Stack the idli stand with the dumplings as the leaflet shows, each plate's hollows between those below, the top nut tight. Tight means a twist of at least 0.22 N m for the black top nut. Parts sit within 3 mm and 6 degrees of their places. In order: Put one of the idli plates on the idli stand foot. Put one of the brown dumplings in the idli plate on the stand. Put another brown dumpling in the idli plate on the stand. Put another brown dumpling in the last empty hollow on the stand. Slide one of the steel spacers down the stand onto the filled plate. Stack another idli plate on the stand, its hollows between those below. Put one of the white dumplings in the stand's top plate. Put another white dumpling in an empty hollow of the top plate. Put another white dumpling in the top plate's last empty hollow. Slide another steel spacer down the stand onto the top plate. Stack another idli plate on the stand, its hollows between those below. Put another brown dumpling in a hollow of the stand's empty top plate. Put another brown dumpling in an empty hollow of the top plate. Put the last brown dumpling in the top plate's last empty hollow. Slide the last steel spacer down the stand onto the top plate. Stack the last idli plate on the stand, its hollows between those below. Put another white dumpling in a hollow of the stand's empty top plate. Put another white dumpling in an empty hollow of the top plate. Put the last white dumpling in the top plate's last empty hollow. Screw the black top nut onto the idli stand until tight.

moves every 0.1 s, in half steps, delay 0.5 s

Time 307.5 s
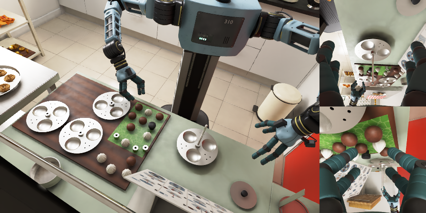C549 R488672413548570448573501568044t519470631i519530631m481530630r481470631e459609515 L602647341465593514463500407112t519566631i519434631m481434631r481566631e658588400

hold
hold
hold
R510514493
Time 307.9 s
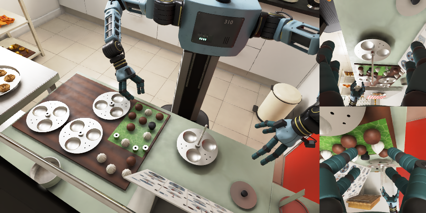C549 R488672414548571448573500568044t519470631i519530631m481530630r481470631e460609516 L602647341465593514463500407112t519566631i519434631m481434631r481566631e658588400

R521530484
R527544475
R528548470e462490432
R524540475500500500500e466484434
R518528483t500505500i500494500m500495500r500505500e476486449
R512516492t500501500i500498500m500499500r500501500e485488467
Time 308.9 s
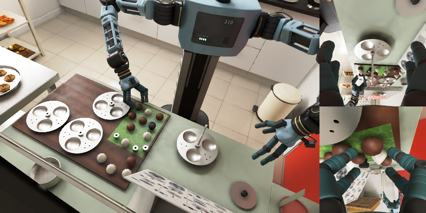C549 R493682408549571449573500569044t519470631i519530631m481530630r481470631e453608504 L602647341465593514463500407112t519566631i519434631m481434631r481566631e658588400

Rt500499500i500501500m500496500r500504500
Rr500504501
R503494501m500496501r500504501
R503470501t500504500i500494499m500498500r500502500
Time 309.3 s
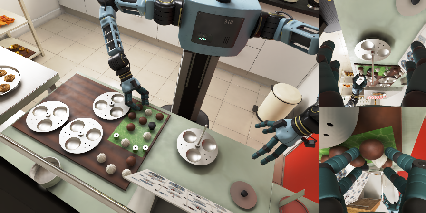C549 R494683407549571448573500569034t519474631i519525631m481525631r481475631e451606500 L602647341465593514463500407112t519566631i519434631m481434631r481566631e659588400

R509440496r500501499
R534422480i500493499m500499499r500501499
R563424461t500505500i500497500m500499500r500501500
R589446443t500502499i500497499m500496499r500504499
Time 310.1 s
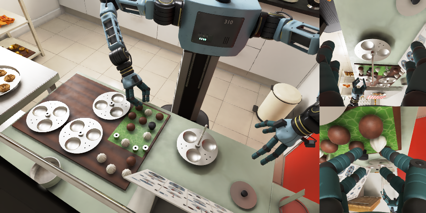C549 R497673405548571449573500569026t519478631i519520630m481519630r481481630e452605502 L602647341465593514463500407112t519566631i519434631m481434631r481566631e659588400

R615494428t500500501i500502501m500502501r500498501
R614498426t500500501
R613506427t500499501i500502501
R605524430e563524367
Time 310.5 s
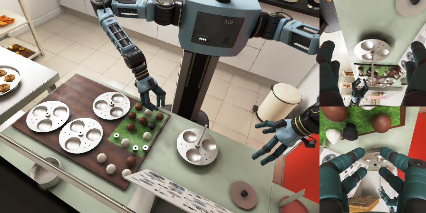C549 R515668393548571449573500569021t519481631i519518630m481518630r481482630e447605484 L602647341465593514463500407112t519566631i519434631m481434631r481566631e658588400

R592542436e566532389
R564552452e556536422
R539550469e540532452
R517534486
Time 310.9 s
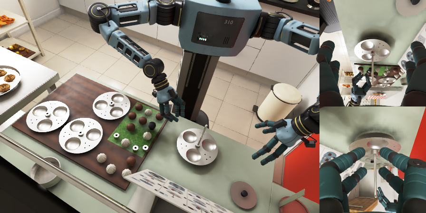C549 R536668379549571449573500569021t519481632i519519631m481518631r481482631e450606456 L602647341465593514463500407112t519566631i519434631m481434631r481566631e659588400

hold
hold
R498502501
hold
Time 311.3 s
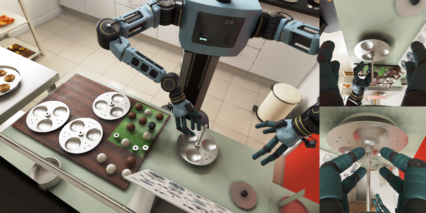C549 R551675368549571449573500569022t519481631i519519631m481519631r481481631e461611435 L602647341465593514463500407112t519566631i519434631m481434631r481566631e659587400

R498498504
R485486517
R470472534501498502500t500495500i500505500m500505500r500495500
R446462553505496504500t500489500i500511500m500511500r500489500
R431462565507494507500
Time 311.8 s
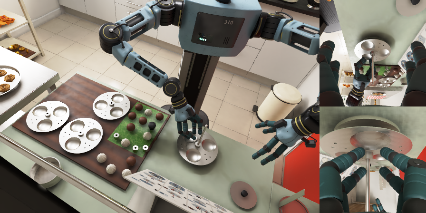C549 R552678367549571448573500569022t519481631i519519631m481519631r481481631e463614433 L602647341465593514463500407112t519566631i519434631m481434631r481566631e659588400

R415470571508492509500
R410480570508490509500e453466599
R406492568510490508500e460476606
R405500566510490508500e469488609
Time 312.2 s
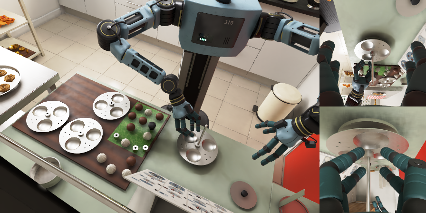C549 R549675371548571449572500569026t519479632i519521631m481521631r481479631e461612435 L602647341465593514463500407112t519566631i519434631m481434631r481566631e659588400

R403506567511492509500
R403506567509492511500
R401506568509490511500
R402506565509490511500
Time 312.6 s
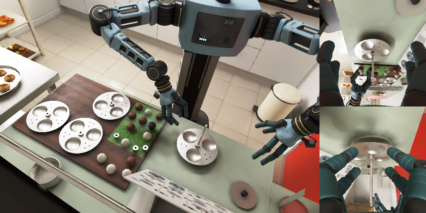C549 R533670383547576454569501572044t519470631i519530631m481530631r481470631e452606451 L602647341465593514463500407112t519566631i519434631m481434631r481566631e659588400

R402508565509490511500
R403508564509492511500e518508592
R418506557508492509500e518512574
R436504545507494507500
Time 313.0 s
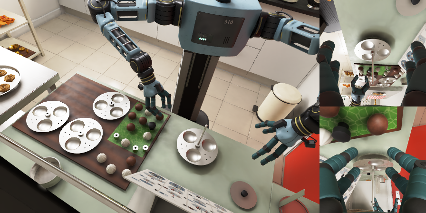C549 R516671394545580461566501575044t519470631i519530631m481530631r481470631e447605472 L602647341465593514463500407112t519566631i519434631m481434631r481566631e659588400

R461502528
hold
R496500505
hold
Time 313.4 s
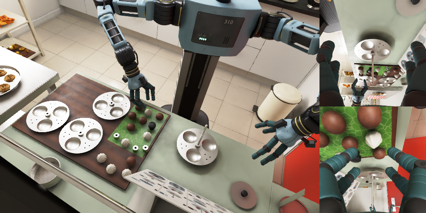C549 R498673405541585467562501579044t519470631i519530631m481530631r481470631e448605491 L602647341465593514463500407112t519566631i519434631m481434631r481566631e659588400

hold
R506514498500502500500
R512530492500506500500
R517544489500510500500
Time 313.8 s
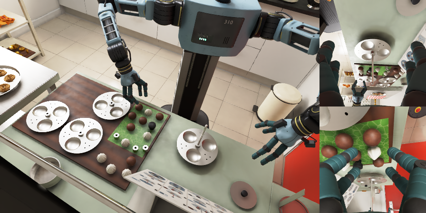C549 R491673410540586470560500580044t519470631i519530631m481530631r481470631e451607498 L602647341465593514463500407112t519566631i519434631m481434631r481566631e659588400

R516546487500512500500
R513538491500510500500
R511528495498508501500t500507500i500494500m500494500r500506500
R508516497t500503499i500497499m500497499r500503499
R504508499t500504499i500495499m500495499r500505499
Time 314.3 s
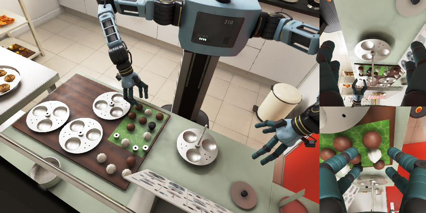C549 R493677409540587469561500579044t519470631i519530631m481530631r481470631e450606497 L602647341465593514463500407112t519566631i519434631m481434631r481566631e659588400

Rt500506500i500495500m500495500r500505500
Rt500505500
R501500502t500499500i500501500m500496500r500504500
Rm500495500r500505500
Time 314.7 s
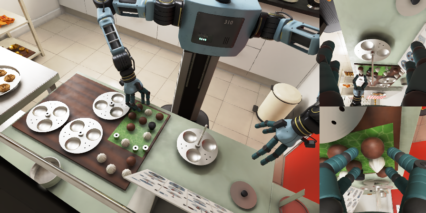C549 R495683407538587467566500575039t519473632i519528631m481528631r481472631e449606491 L602647341465593514463500407112t519566631i519434631m481434631r481566631e659588400

Rt500504499i500495499m500497499r500504499
R501494502i500494499
R503468501r500501499
R509440496500502500500
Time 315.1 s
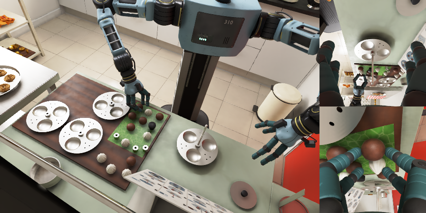C549 R495684407537586467566500575033t519476631i519526631m481523631r481477631e448606491 L602647341465593514463500407112t519566631i519434631m481434631r481566631e659588400

R534422480500506500500
R563424461500510500500
R589444443500512500500
R604470433500512500500
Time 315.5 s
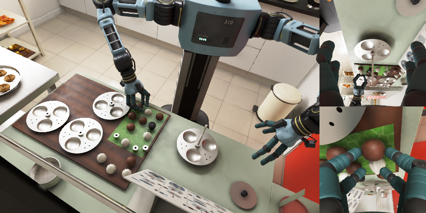C549 R495684407537587467566500575033t519477631i519525631m481520630r481481630e448606491 L602647341465593514463500407112t519566631i519434631m481434631r481566631e659588400

R611486429499512498500e499486347
R615492428499514498500e517482337
R615494428499514498500e536480337
R615496428499514498500
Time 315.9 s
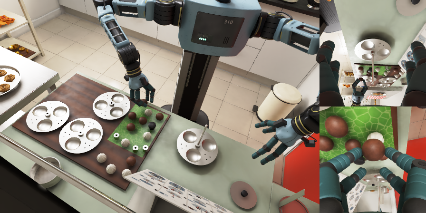C549 R502671402536587465569500572032t519477631i519525631m481520630r481481630e448605489 L602646341465593514463500407112t519566631i519434631m481434631r481566631e659588400

R613498427497514499500
R611506429497514499500
R602524430497514499500e588510379
R590544433499512498500
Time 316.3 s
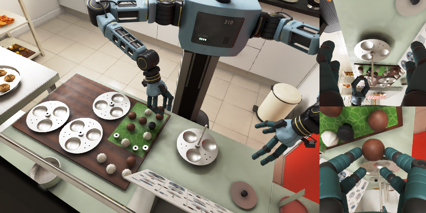C549 R521668389533587463575500566031t519477631i519525631m481520630r481481630e448603464 L602647341465593514463500407112t519566631i519434631m481434631r481566631e659588400

R563552446497508499500
R536550464
R513534484498502501500
hold
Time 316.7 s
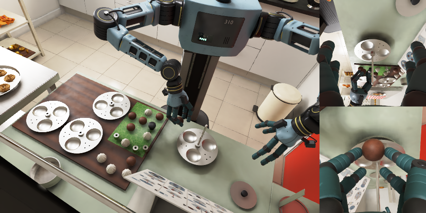C549 R541669376529587460580500559031t519477631i519525631m481520630r481481630e459602437 L602647341465593514463500407112t519566631i519434631m481434631r481566631e659588400

hold
hold
R498500501
hold
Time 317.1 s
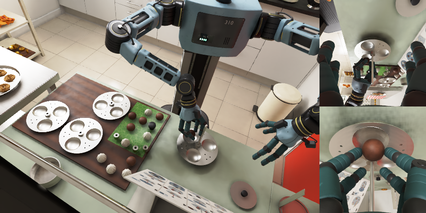C549 R552678366528587459583500556031t519477631i519525631m481520630r481481630e471606423 L602647341465593514463500407112t519566631i519434631m481434631r481566631e659588400

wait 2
R498500501
hold
R498498501
R498498501
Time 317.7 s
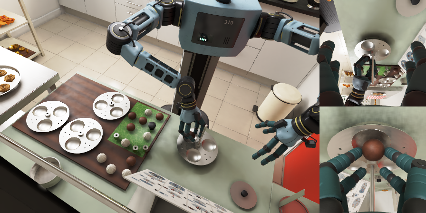C549 R552679366527587458583500555031t519477631i519525631m481520630r481481630e473607422 L602647341465593514463500407112t519566631i519434631m481434631r481566631e659588400

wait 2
R499502503
R498504501t500502500i500496499
R498506501t500501500i500499500
R498504501t500499500i500501500m500501500r500499500
R498502501t500497500i500504500m500504500r500496500
Rt500496500i500504500m500505500r500495500
Rr500496500
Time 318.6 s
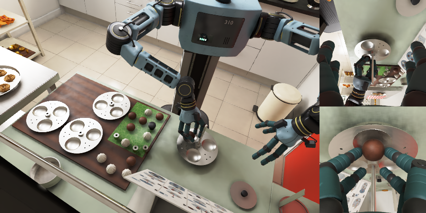C549 R552679366527587458583500555031t519477631i519525631m481520630r481481630e472607423 L602647341465593514463500407112t519566631i519434631m481434631r481566631e659588400

Rt500498500i500501500m500504501r500495501
Ri500499500m500504501r500496501
R499494503t500499500i500499500
R493476504502498499500
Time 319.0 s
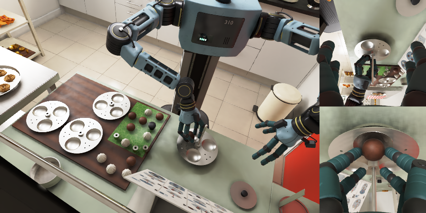C549 R551680366527587458583500555034t519476631i519526631m481520630r481480630e472607423 L602647341465593514463500407112t519566631i519434631m481434631r481566631e659588400

R482456505504492502500t500497500i500502500m500503500r500496500
R448454508511472509500m500503500
R415462513518452517500
R394478518522438522500
R386490520523432523500
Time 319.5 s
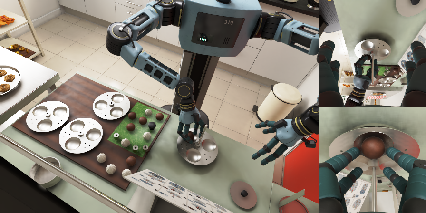C549 R551680366527587458583500555039t519473631i519528631m481526631r481474631e472607423 L602647341465593514463500407112t519566631i519434631m481434631r481566631e659588400

R386500520520432527500e479486523 Le497502499
R385502522517432529500
R385504522514432532500
R384504524512432533500
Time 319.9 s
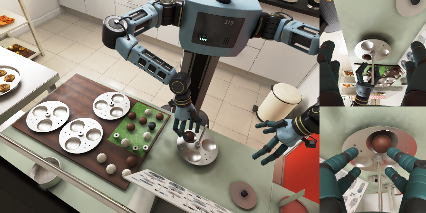C549 R541673367528591470571501570043t519470631i519530631m481529631r481470631e465601429 L602647341465593514463500407112t519566631i519434631m481434631r481566631e659588400

R386504523509432535500
R383504523504432536500
R384504524500432536500
R387504525497434535500e478488536
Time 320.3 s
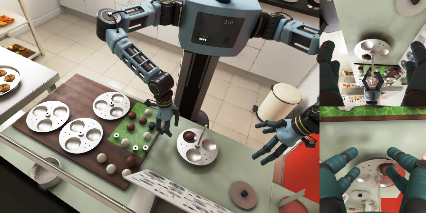C549 R523672370522597489542501591044t519470631i519530631m481530631r481470631e462600433 L602647341465593514463500407112t519566631i519434631m481434631r481566631e659588400

R403504521494444531500e478492539
R423504518495456525500
R455502511497472517500
R480500506
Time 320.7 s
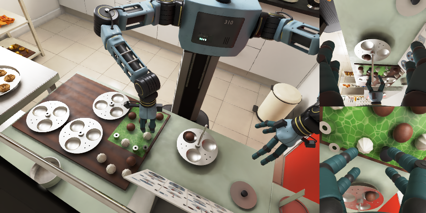C549 R502673374505600499501501600044t519470631i519530631m481530631r481470631e459599437 L602647341465593514463500407112t519566631i519434631m481434631r481566631e659588400

R495498503
hold
hold
hold
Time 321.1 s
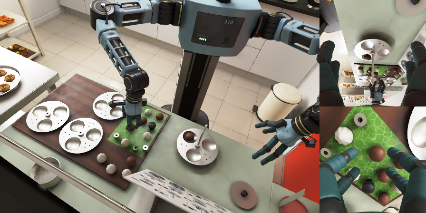C549 R484674377488599495466501594044t519470631i519530631m481530631r481470631e455598444 L602647341465593514463500407112t519566631i519434631m481434631r481566631e659588400

hold
hold
hold
hold
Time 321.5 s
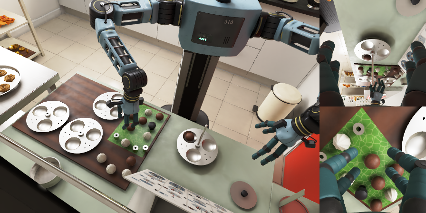C549 R481674378484598493460500592044t519470631i519530631m481530631r481470631e454598446 L602647341465593514463500407112t519566631i519434631m481434631r481566631e659588400

R503526501
R503550501
R503558501
R501548502t500506500i500494500m500494500r500506500
R501530502t500502500i500498500m500498500r500502500
R502516503t500503499i500495499m500495499r500504499
Rt500505500i500495500m500495500r500505500
Rt500505500
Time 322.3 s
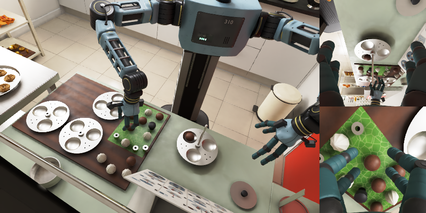C549 R481678378484599494460499592044t519470631i519530631m481530631r481470631e454599445 L602647341465593514463500407112t519566631i519434631m481434631r481566631e659588400

R501500502i500496500m500499500r500500501
Rt500504500i500495500m500501500r500498500
Rt500502499i500497499m500495499r500504499
Rm500495499r500505499
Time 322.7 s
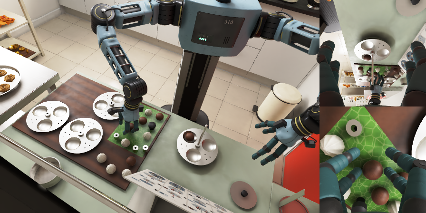C549 R482685378484598494460500592037t519473631i519526631m481526631r481473631e455601443 L602647341465593514463500407112t519566631i519434631m481434631r481566631e659588400

Rt500501499i500497499m500494499r500507499
R501494502t500501500r500506499
R501472502
R502446496i500499500
R517424472499498498500m500495499
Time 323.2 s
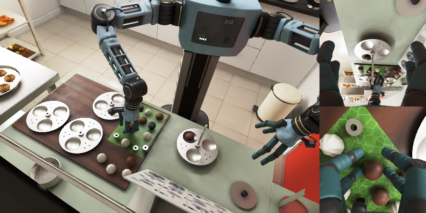C549 R482685378484598493460500592025t519480631i519520631m481525631r481474631e455601443 L602647341465593514463500407112t519566631i519434631m481434631r481566631e659588400

R535418441500496500500
R554436409500494500500m500495499e557472416
R567462388500492500500
R579480380498490501500
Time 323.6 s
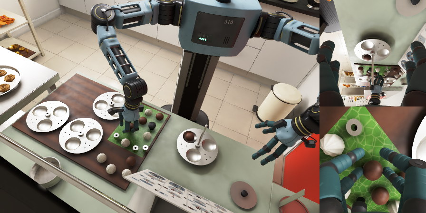C549 R482684378484598493460500592021t519481630i519518630m481524631r481476631e455601443 L602647341465593514463500407112t519566631i519434631m481434631r481566631e659588400

R589490385498490501500
R606494403497492499500
R622500426497492499500
R636502455496492501500
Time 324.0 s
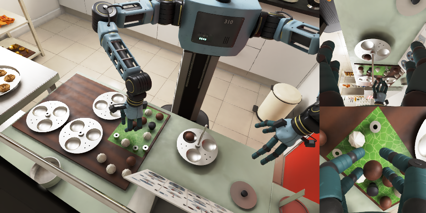C549 R487671369485599493458500591021t519481630i519518630m481524631r481476631e459597437 L602647341465593514463500407112t519566631i519434631m481434631r481566631e659588400

R644506479496492501500
R649508500497492499500
R645514512497490499500
R629526517
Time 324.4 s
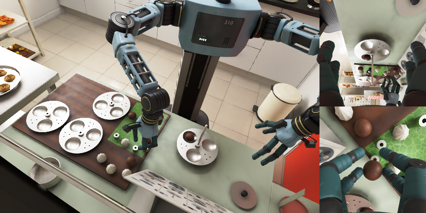C549 R502669348485599493453499589021t519481630i519518630m481523631r481476631e477597419 L602647341465593514463500407112t519566631i519434631m481434631r481566631e659588400

R608540517499492498500
R569546514
R532544508
R508530504
